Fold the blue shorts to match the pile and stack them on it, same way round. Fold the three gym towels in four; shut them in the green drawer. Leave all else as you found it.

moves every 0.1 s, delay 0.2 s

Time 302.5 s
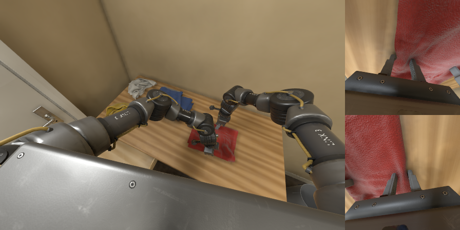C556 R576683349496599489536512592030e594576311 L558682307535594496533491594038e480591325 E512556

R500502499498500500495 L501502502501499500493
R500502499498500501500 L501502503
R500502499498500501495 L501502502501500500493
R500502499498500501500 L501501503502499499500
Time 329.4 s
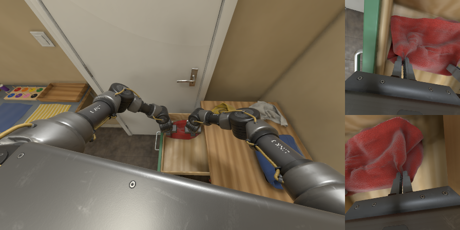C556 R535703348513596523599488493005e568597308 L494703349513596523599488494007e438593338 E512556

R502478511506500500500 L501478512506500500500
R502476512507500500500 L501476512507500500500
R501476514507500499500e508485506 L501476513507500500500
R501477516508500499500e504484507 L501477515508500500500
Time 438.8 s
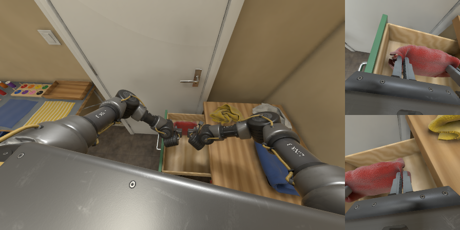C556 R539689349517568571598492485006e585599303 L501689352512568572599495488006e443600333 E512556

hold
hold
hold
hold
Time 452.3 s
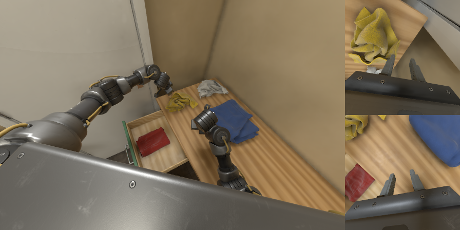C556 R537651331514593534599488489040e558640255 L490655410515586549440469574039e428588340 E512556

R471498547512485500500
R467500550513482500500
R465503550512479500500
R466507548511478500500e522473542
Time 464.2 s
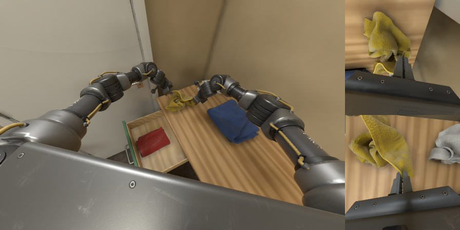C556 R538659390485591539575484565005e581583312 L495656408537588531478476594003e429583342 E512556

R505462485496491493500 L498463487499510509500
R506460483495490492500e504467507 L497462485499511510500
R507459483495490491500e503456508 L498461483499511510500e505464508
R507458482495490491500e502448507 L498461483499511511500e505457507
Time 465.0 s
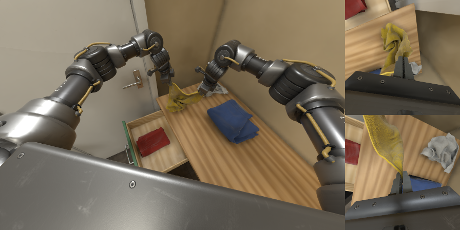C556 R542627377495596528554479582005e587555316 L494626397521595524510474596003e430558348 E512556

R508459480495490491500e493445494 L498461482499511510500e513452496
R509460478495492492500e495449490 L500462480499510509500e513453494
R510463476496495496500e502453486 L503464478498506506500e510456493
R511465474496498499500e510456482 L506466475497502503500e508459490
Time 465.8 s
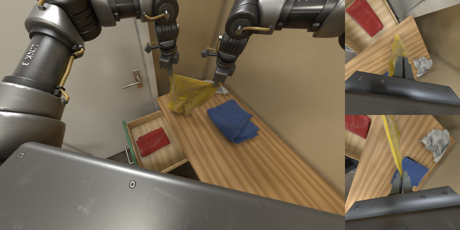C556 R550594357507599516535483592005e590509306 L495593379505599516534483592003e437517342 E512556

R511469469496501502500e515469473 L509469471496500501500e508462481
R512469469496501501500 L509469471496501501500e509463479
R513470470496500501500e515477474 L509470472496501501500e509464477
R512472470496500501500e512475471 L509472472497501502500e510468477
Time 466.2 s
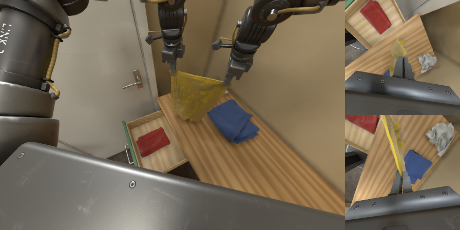C556 R554583347504599512536488592005e594498297 L498583368504599512535487593003e440505336 E512556

R512475469496500501500e513478471 L509475471497500502500e509472478
R513477468 L510478470497500501500e509475479
R513481467497501501500 L510481470497500501500e507481483
R513484466497501500500 L511484469497501501500e506486487
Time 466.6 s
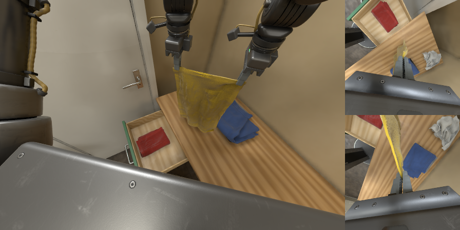C556 R559571334503600507537492593005e600488286 L502571356502600508536492593003e443491327 E512556

R514486466497501500500 L512486469
R514487466497501500500 L512487469498501501500
R514487467497500501500e513489468 L511488469498501501500
R513487468497500500500e510488467 L510488470498500501500
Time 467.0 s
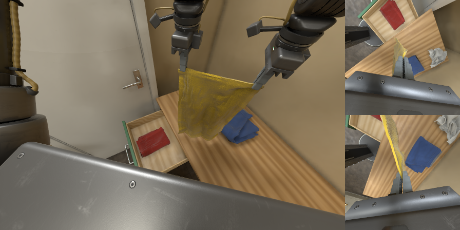C556 R563564320502600504538495593005e608484275 L507564343501600504537496593003e446485321 E512556

R511489471497501500500e510492472 L508489473498500501500
R510491474 L507490477498500501500
R509493480498500500500 L506493482
R507494486 L504495488
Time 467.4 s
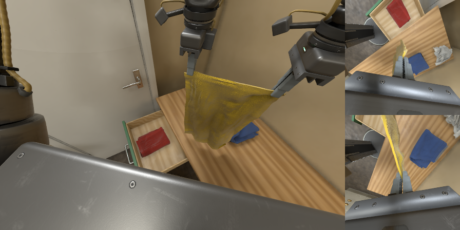C556 R568558306500600501538499592005e614480260 L512558330500600501537499593003e449481316 E512556

R504497493 L502497494
R502499498
hold
hold
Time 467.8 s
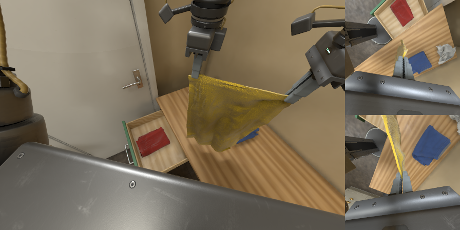C556 R570556301500600500538500592005e616480256 L514556325500600501537500593003e450480315 E512556

hold
hold
hold
hold
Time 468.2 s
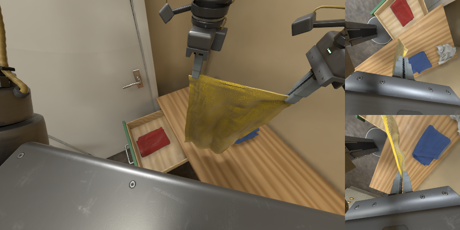C556 R570556301500600500538500592005e617480256 L514556325500600500537500593003e451480314 E512556

hold
hold
hold
hold
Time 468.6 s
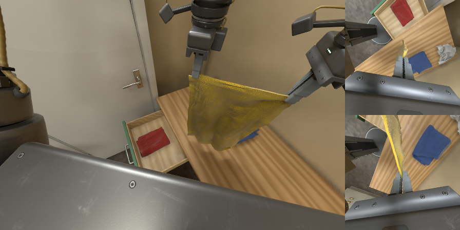C556 R570556301500600500538500592005e617480256 L514556325500600500537500593003e450480315 E512556

R501502500 L498501502499501500500
R501503500 L498503502
R501503501 L498503502
R501503502 L498503502
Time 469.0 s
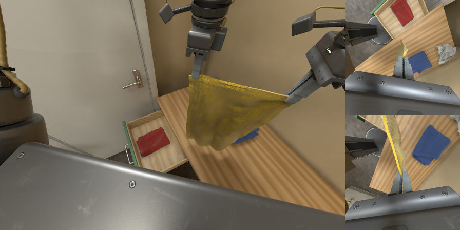C556 R570557301500600500538500592005e617480257 L514557325500600500538500592003e450480315 E512556

hold
R501501500
hold
hold
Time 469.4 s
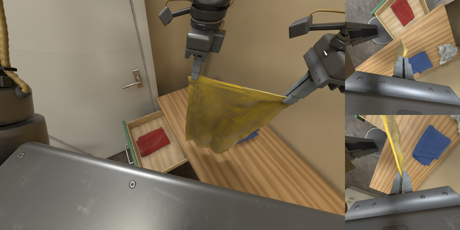C556 R570557301500600500538500592005e617481257 L513558325500600499538501592003e450481316 E512556

hold
hold
B500500499
B500500493
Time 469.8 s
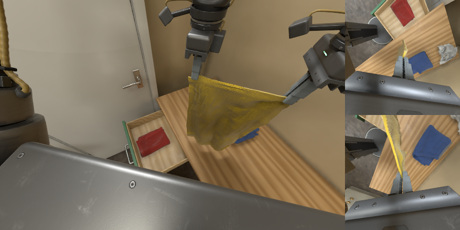C556 R570557301500600500538500592005e617481257 L513558325500600499538501592003e450481316 E512556

B500500483
L499500501 B500500470
B500500458
R504501499499501500500 L501500500 B500500447
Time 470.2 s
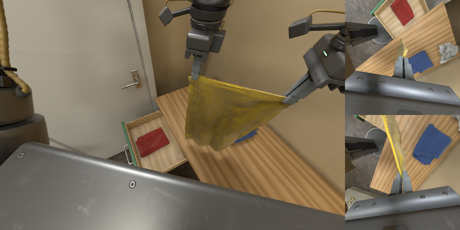C556 R570557301500600500538500592005e617481257 L514558325500600499538501592003e450481315 E512556

B500500438
R503500499 L501500501 B500500432
L500500501500501500500 B500500427
B500500423
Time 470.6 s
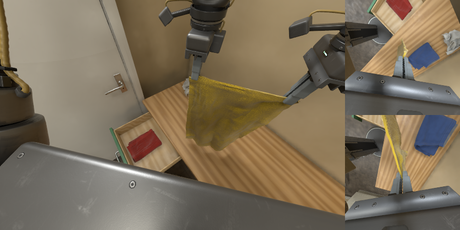C556 R570558301499600499538501592005e617481257 L513558324500600499538501592003e450481316 E512556

B500500423
B500500424
B500500427
R501500500 B500500431
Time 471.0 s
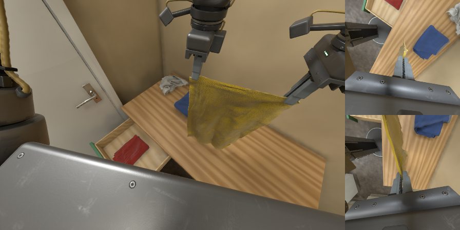C556 R571558301499600499538501592005e617481257 L514558324500600499539501592003e450481316 E512556

B500500437
B500500447
L498500502501500500500 B500500457
R499500501 B500500469
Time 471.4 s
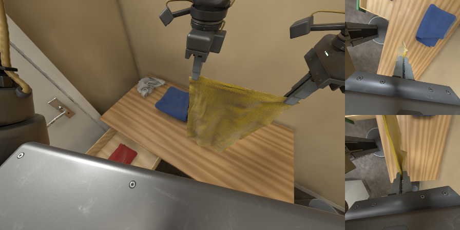C556 R571558301499600499538501592005e617481257 L514558324500600499539501592003e450481316 E512556

R499500502 L497500503 B500500481
hold
R499500502500500499500 L496500503
L497500502
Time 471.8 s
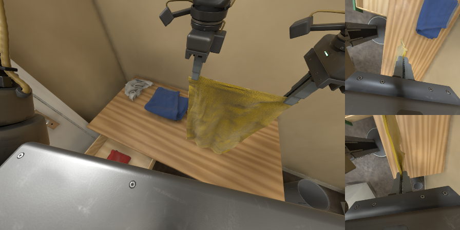C556 R570558301499600499538501592005e617481257 L514558325500600500539501592003e450481316 E512556

hold
hold
hold
R500500500500500500500 L500500500500500500500
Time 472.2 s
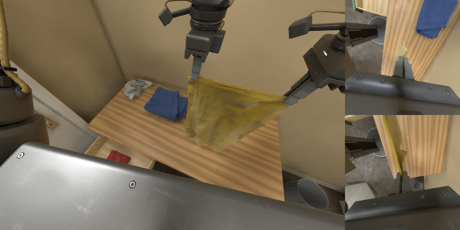C556 R570557301500600499538501592005e617481257 L513558325500600499539500592003e450481316 E512556

hold
L499500501
hold
R501500500
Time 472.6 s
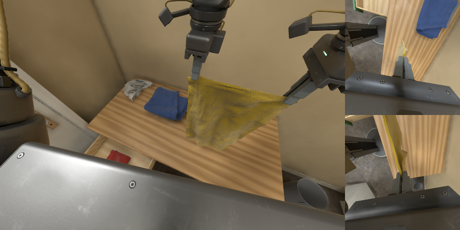C556 R570558301499600499538501593005e617481257 L513558324500600499538501592003e450481316 E512556

hold
hold
hold
hold
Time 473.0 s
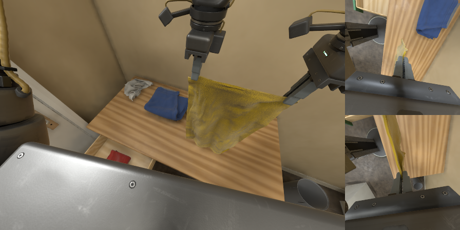C556 R570557301499600499538501593005e617481257 L513558324500600499538501592003e450481316 E512556

hold
hold
hold
hold
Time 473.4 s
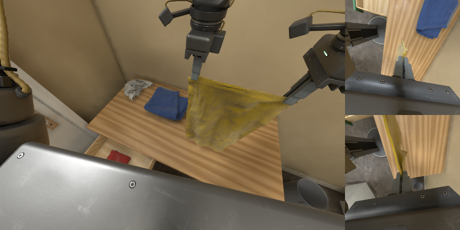C556 R570557301499600499538501593005e617481257 L513558324500600499538501592003e450481316 E512556

hold
hold
hold
hold
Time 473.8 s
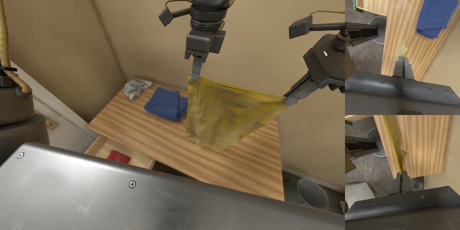C556 R570557301499600499538501593005e617481257 L513558324500600499538501592003e450481316 E512556

hold
hold
hold
hold
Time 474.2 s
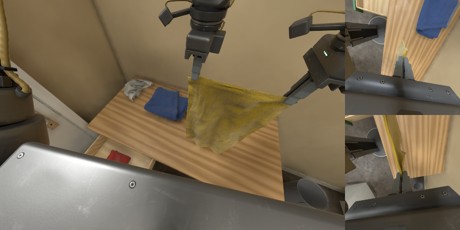C556 R570557301499600499538501593005e617481257 L513558324500600499538501592003e450481316 E512556

hold
hold
hold
hold
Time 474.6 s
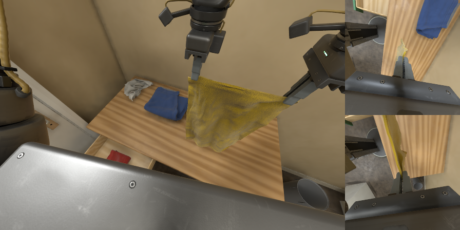C556 R570557301499600499538501593005e617481257 L513558324500600499538501592003e450481316 E512556

hold
hold
hold
hold
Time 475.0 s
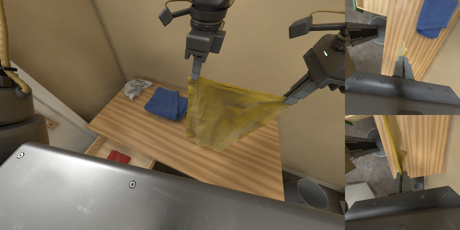C556 R570557301499600499538501593005e617481257 L513558324500600499538501592003e450481316 E512556

hold
hold
hold
hold
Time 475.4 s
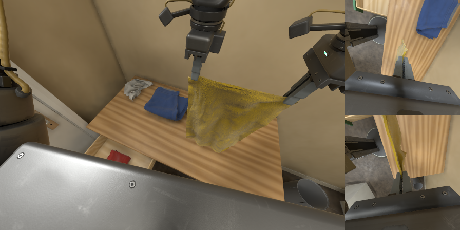C556 R570557301499600499538501593005e617481257 L513558324500600499538501592003e450481316 E512556

hold
hold
hold
hold
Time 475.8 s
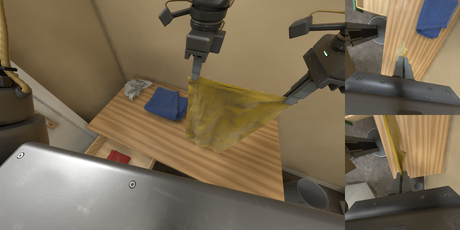C556 R570557301499600499538501593005e617481257 L513558324500600499538501592003e450481316 E512556

hold
hold
hold
hold
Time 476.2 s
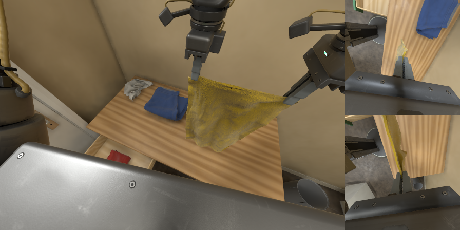C556 R570557301499600499538501593005e617481257 L513558324500600499538501592003e450481316 E512556

hold
hold
hold
R499504499 L499504499
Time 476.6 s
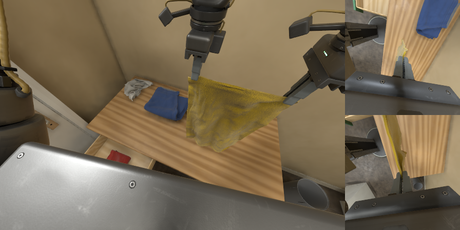C556 R570557301499600499538501593005e617481257 L513558324500600499538501592003e450481316 E512556

R497509497 L497509497
R496514495500501500500 L496514496
R494517494 L496517495500501500500
R493520493500502500500 L496520495
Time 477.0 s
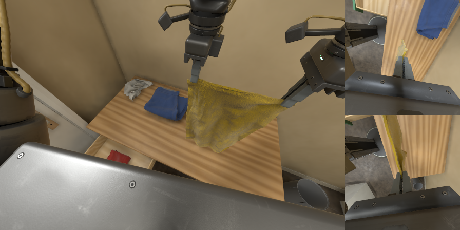C556 R569560300500600499538501593005e617481258 L513560323500600499538501592003e450482317 E512556

R494523494 L496522495501502500500
R495525497501501499500 L497524497
R497526500e498507514 L499525500501501499500
R499526506502501499500 L502526506502500499500
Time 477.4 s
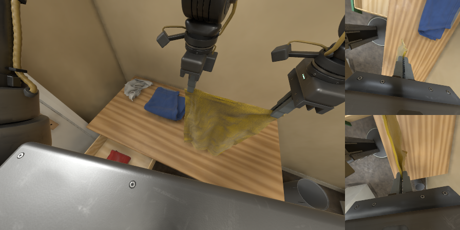C556 R567568297500600500539501592005e619484261 L511568321499600500540500592003e449485321 E512556

R503525511503501499500 L505525511502500498500e506513510
R506523517503500499500 L507523517503501498500
R509520521503500499500 L509520521503501498500
R510516524504500498500 L510516524504500498500
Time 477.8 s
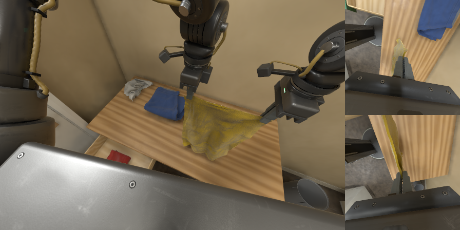C556 R567579300501600502540497592005e618488267 L512579324501600502540498592003e451491325 E512556

R511513526505501498500 L511513526505500498500
R511510527505501498500 L511510527505500498500
R512510528505500498500 L512509528505500498500
R513510529505500498500e499508509 L513509529505500498500
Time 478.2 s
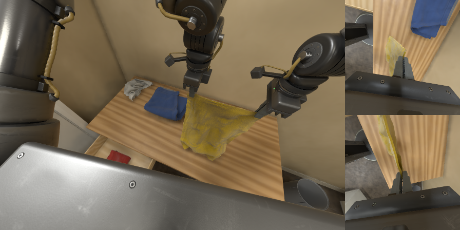C556 R572586311503600508540491591005e619494275 L517586335504600508540491591003e455497329 E512556

R513510530506500498500 L513510530505500498500
R513510530506500497500 L513511529505500498500e511508502
R513510530506500497500 L512511530506500497500
R513513530506501498500 L512513529506500497500
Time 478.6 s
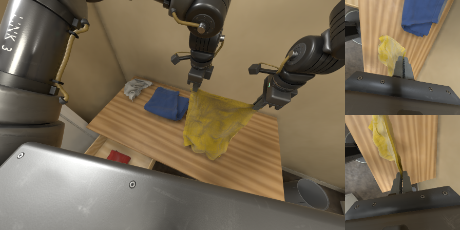C556 R577589321506599514540485591005e619497278 L522589346506599514540485591003e458500330 E512556

R513516530506500498500 L512516529506500498500
R513520529505500497500 L512519529506500498500
R512523528505500497500 L512523528505500498500
R511526527506500498500 L512526527505500497500
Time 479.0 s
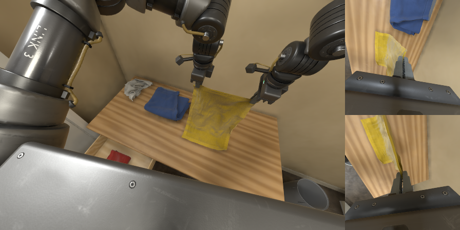C556 R582595334509597521539477589005e619502283 L527595358509597521539477589003e463505331 E512556

R510527525506500498500e505528513 L511527526506500497500
R510527524506500498500 L510528524506500497500
R510527522505500498500 L509527522505500498500
R509527520505500498500 L509527520504500498500e511521503
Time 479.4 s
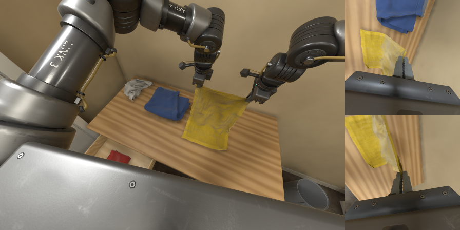C556 R587606345512595527538470588005e619511289 L532606369512595528538470587003e468515334 E512556

R508526518505500498500 L508526518504500498500
R507524517505500498500 L507524516505500498500
R506523515504500498500 L506523515505500498500
R505521514504500498500e501522507 L506522514504500498500e503527505
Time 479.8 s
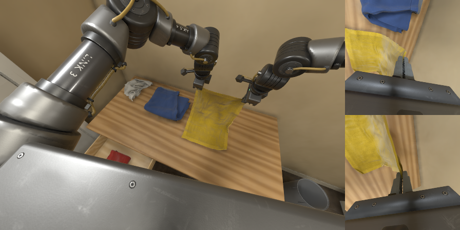C556 R591617353515593533537464585005e619521294 L535617377514593533537464585003e472524335 E512556

R504518512504500499500e504524504 L505519512503500499500e502525504
R504515510e503520503 L503516510502500499500
R504512507502500499500 L503511508502500499500
R502506504 L502506504
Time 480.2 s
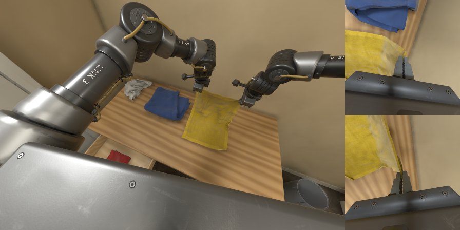C556 R593626358516591537537459584005e620530296 L538626383516591537537459584003e475534337 E512556

hold
hold
hold
hold
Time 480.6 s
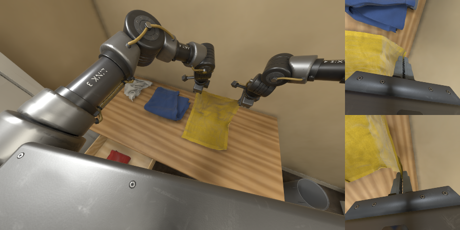C556 R594628360517591538536458583005e620534297 L539628384517591539536458583003e476538337 E512556

hold
hold
R499499501
hold
hold
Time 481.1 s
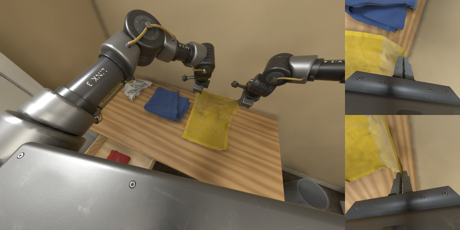C556 R594628360517591538536458583005e620533297 L539628384517591539536458583003e476537337 E512556

hold
R499502496 L498501495
R498504492 L496503489e493502504
R496505489500500501500 L493505483499499500500e490505506
R495505487499499501500 L491506480498499501500
